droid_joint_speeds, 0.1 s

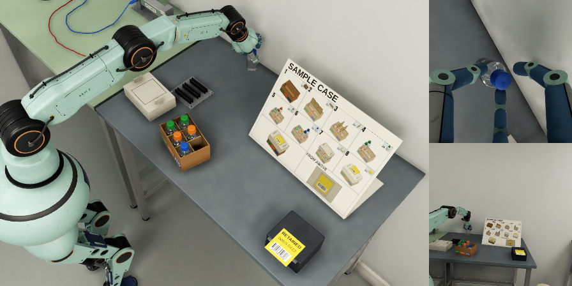R joints 1 63 37 8 44 45, 810 8 87, 50 9 -86, 57 -78 25, 42, tips 0 -29 147, 25 14 147, -25 14 146. Torso joints 287. Base. Camera -41 -926 1217, 35 48 -80, 80 -60 -1

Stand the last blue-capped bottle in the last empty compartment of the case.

[0.00, 0.00, 0.00, 0.00, 0.00, 0.00, 0.72, 0.000, 0.030, 0.000, -0.023, -0.010, 0.008, 0.025, -0.016, 0.000, 0.000, 0.000, 0.000, 0.00]
